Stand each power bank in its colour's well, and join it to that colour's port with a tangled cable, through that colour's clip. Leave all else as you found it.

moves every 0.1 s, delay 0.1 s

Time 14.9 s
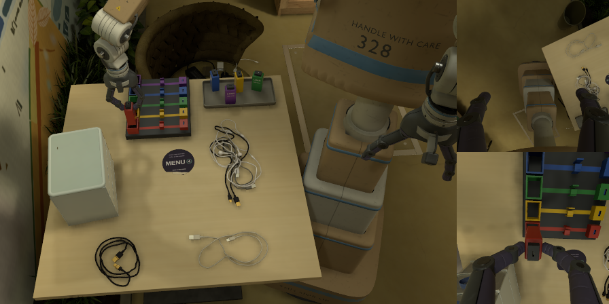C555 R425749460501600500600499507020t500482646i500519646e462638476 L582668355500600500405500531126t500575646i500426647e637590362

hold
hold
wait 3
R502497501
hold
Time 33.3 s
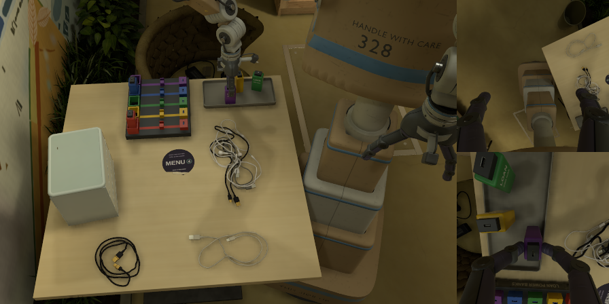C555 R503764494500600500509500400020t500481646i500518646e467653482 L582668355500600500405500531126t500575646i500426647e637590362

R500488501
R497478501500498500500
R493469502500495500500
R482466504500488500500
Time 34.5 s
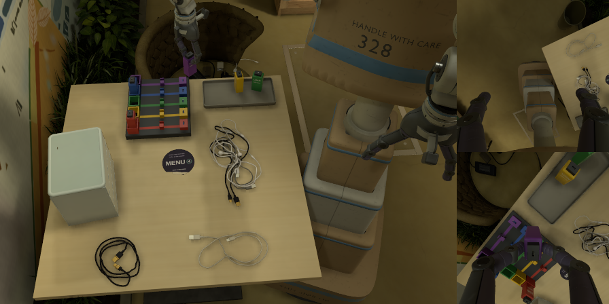C555 R470735500500600500568500427020t500482646i500518646e466612480 L582668355500600500405500531126t500575646i500426647e637590362

R446495509500471501500
R446499509500472501500
R447501509500472501500
R449504509500473501500
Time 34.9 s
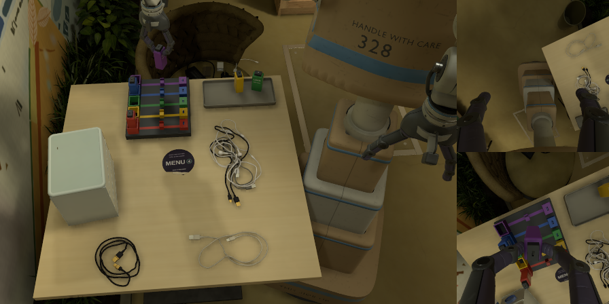C555 R444732504500600500595500468020t500482646i500518646e465615479 L582668355500600500405500531126t500575646i500426647e637590362

R454508508500476501500
R466516507500483501500
R479525504500489502500
R490529501
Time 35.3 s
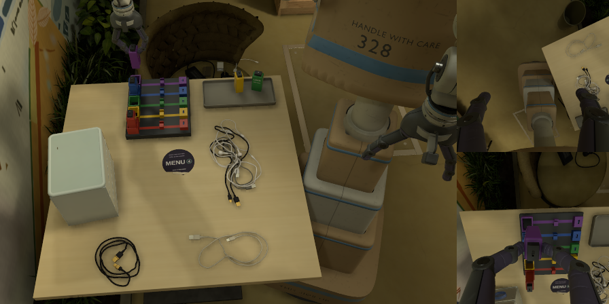C555 R424736508501600500600499502020t500482646i500518646e464631482 L582668355500600500405500531126t500575646i500426647e637590362

R499527499500499501500
R503520500
R503511501
hold
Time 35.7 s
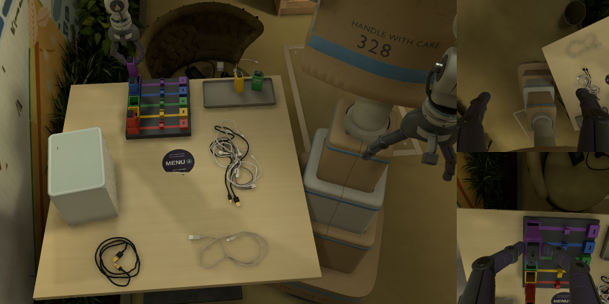C555 R421748508501600500600499507020t500482646i500518646e467650485 L582668355500600500405500531126t500575646i500426647e637590362

hold
hold
R502498500
hold
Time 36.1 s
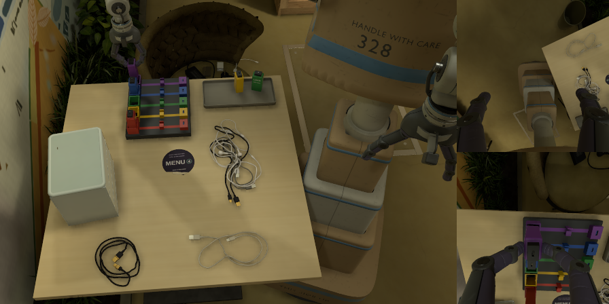C555 R421750509500600500600500507020t500482646i500518646e468652486 L582668355500600500405500531126t500575646i500426647e637590362

hold
hold
hold
R502499499
R503501498500500501500
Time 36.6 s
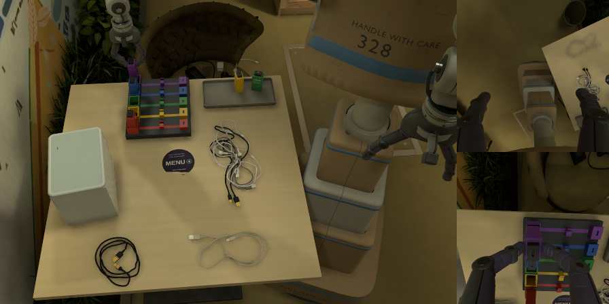C555 R421750509500600500600500507020t500482646i500518646e468652486 L582668355500600500405500531126t500575646i500426647e637590362

R503502498
R502503498
R503504499
R503503500
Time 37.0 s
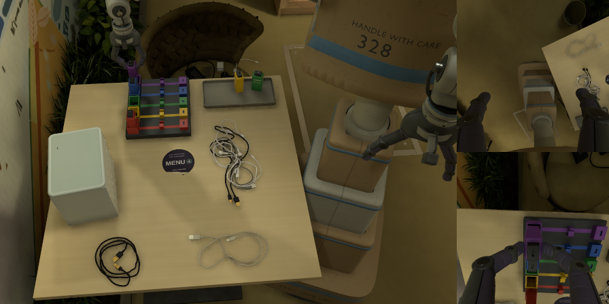C555 R421752508499600500600501507020t500482646i500518646e468653486 L582668355500600500405500531126t500575646i500426647e637590362

R502503500
R503497500
R503497500
hold
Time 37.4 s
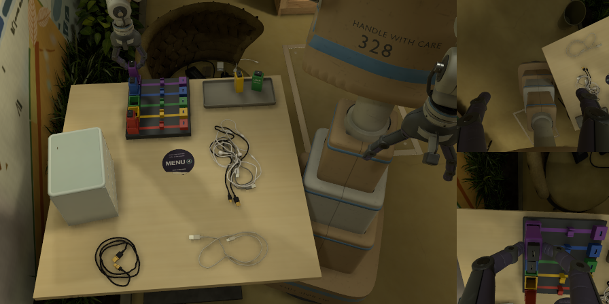C555 R422752508499600500600501507020t500482645i500518646e469654486 L583668355500600500405500531126t500575646i500426647e637590362

hold
hold
hold
hold
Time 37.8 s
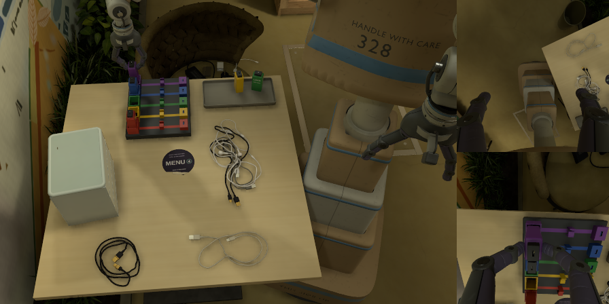C555 R421753508499600500600501507020t500482645i500518646e468654486 L582668355500600500405500531126t500575646i500426647e637590362

R502499500
R502500500
R502500500
R503500500
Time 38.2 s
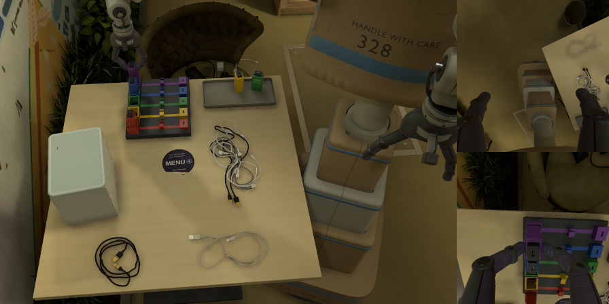C555 R421753508499600500600501507020t500482645i500518646e469655486 L582668355500600500405500531126t500575646i500426647e637590362

R503500500
hold
R502499500
R502500499
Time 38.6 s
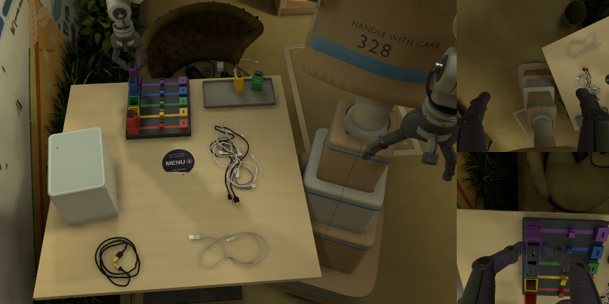C555 R421754508499600500600501507020t500482645i500518646e469656487 L582668355500600500405500531126t500575646i500426647e637590362

R502500500
R502500500
R503500500
R502500500
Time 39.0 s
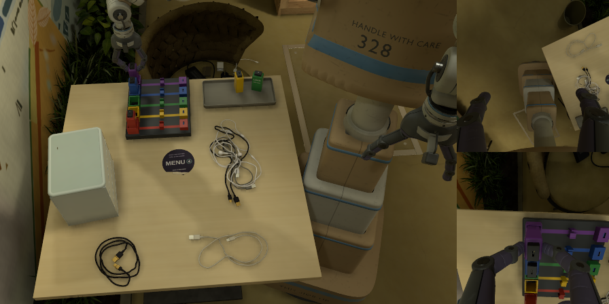C555 R421755508499600500600501507020t500482645i500518646e470657487 L582668355500600500405500531126t500575646i500426647e637590362

R502500500
R502500500
R502500499
R503500500
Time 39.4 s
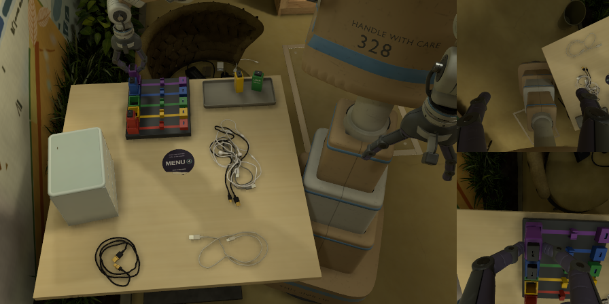C555 R421756508499600500600501507020t500482645i500518646e471659487 L582668355500600500405500531126t500575646i500426647e637590362

R503500500
R502500500
R502500500
R502500500
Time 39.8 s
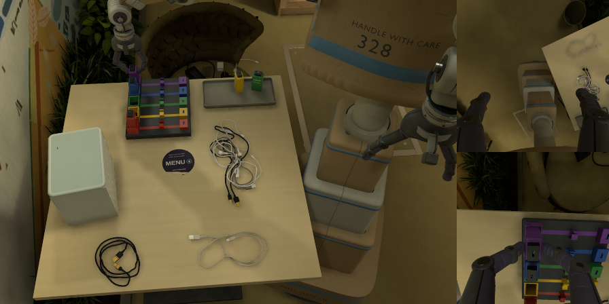C555 R421757508499600500600501507020t500482645i500518646e472660488 L582668355500600500405500531126t500575646i500426647e637590362

hold
R502500500
R502500500
R502500500
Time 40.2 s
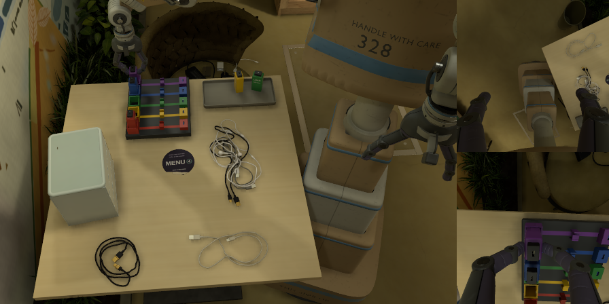C555 R421758508499600500600501507020t500482645i500518646e472662488 L582668355500600500405500531126t500575646i500426647e637590362

R503500500
R503500500
R502500500
R502500500
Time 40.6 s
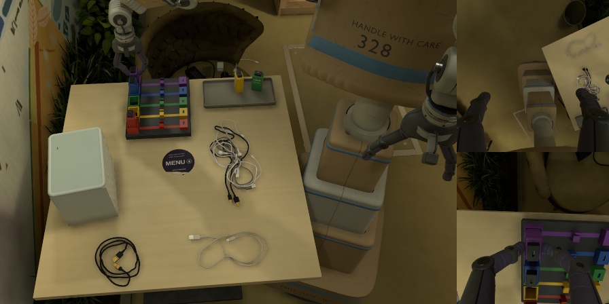C555 R421759508499600500600501507020t500482645i500518646e473663488 L582668355500600500405500531126t500575646i500426647e637590362

hold
R503500500
hold
R502499500
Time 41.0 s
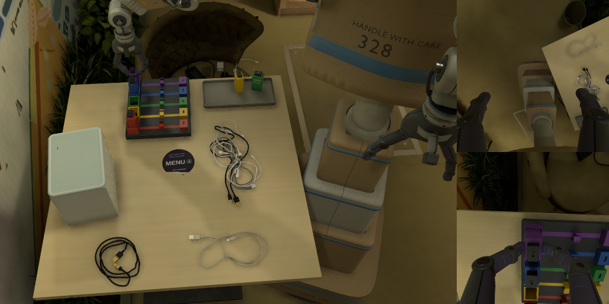C555 R421760508499600500600501507020t500482645i500518646e474664488 L583668355500600500405500531126t500575646i500426647e637590362

R503498500
hold
R503497499
R502496499
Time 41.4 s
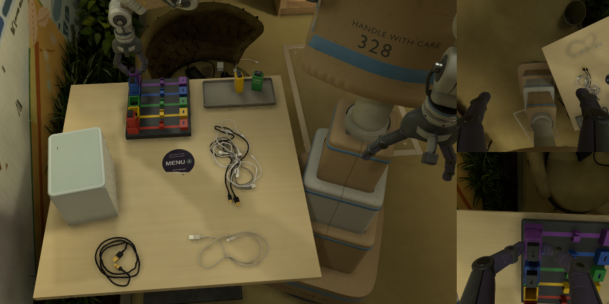C555 R421759508499600500600501507020t500482645i500518646e473664488 L582668355500600500405500531126t500575646i500426647e637590362

R501498500
hold
R502499500
hold
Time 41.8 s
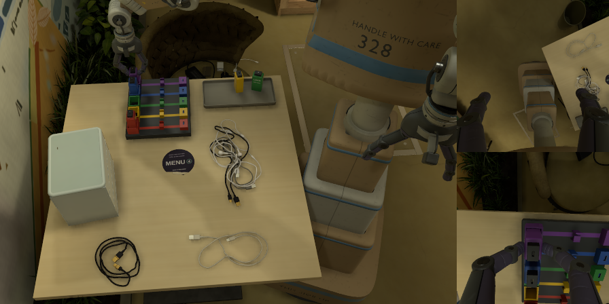C555 R421759508499600500600501507020t500482645i500518646e474664488 L583668355500600500405500531126t500575646i500426647e637590362

R501499500
hold
R502498501
hold
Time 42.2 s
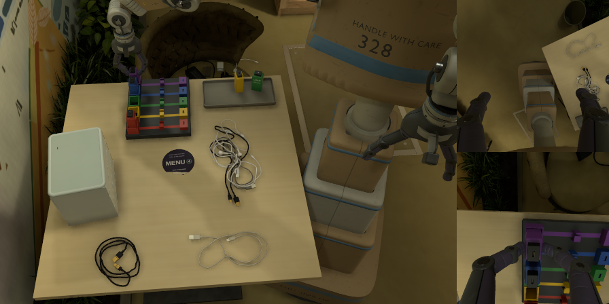C555 R421759508499600500600501507020t500482645i500519646e474665488 L583668355500600500405500531126t500575646i500426647e637590362

hold
R502499500
R503500500
hold
hold
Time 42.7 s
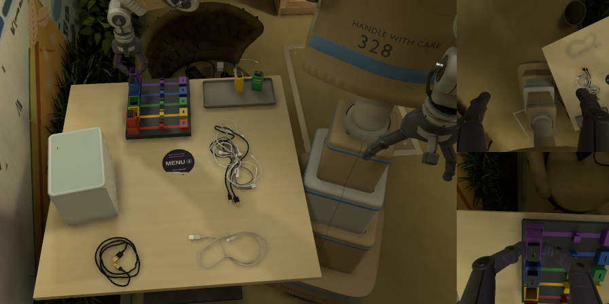C555 R421760508499600500600501507020t500482645i500519646e474665488 L583668355500600500405500531126t500575646i500426647e637590362

R503499501
R504498502
R505498501
R505497499
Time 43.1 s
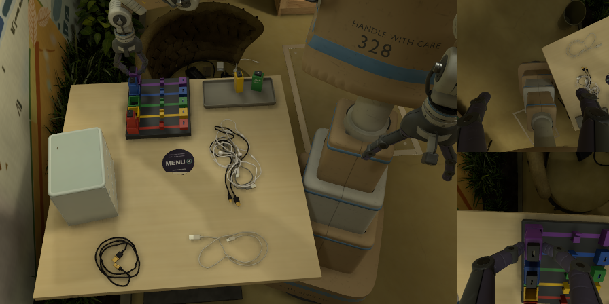C555 R421759508499600500600501507020t500482645i500519646e474664488 L582668355500600500405500531126t500575646i500426647e637590362

hold
R503497499
R502496498
R502497498
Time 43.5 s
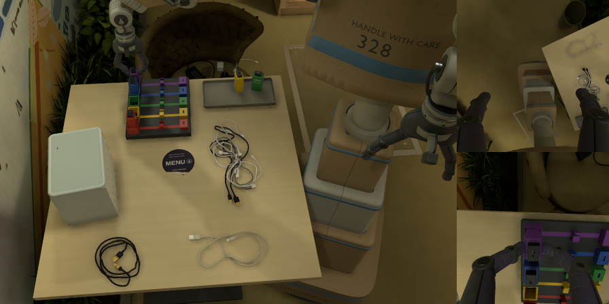C555 R422759508499600500600501507020t500482645i500519646e473663488 L582668355500600500405500531126t500575646i500426647e637590362

R503499499
hold
R503500499
hold
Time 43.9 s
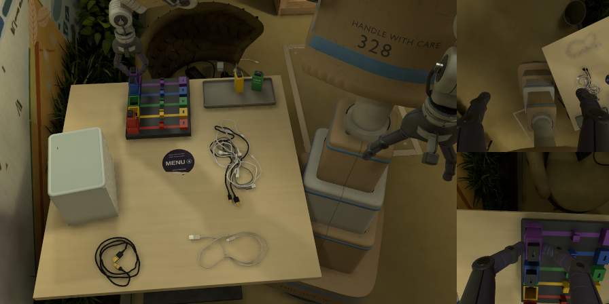C555 R422759508499600500600501507020t500482645i500519646e473663488 L582668355500600500405500531126t500575646i500426647e637590362

hold
hold
R502498499
R501498498
hold
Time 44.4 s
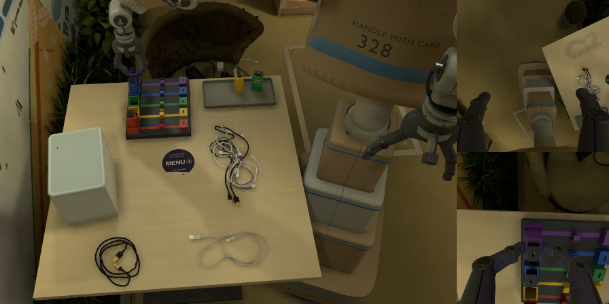C555 R422759508499600500600501507020t500482645i500519646e473663488 L582668355500600500405500531126t500575646i500426647e637590362

R501497500
R501497499
R502498499
R503499499
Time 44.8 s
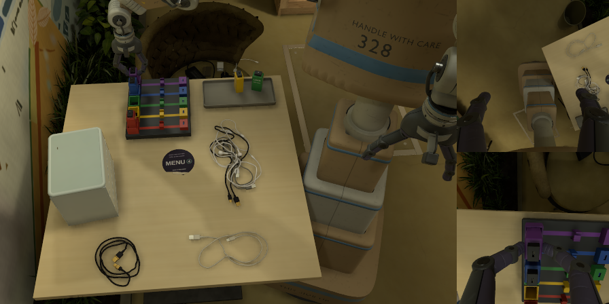C555 R421759508500600500600500507020t500482645i500519646e473664488 L582668355500600500405500531126t500575646i500426647e637590362

hold
R503500499
R502500500
R501498501
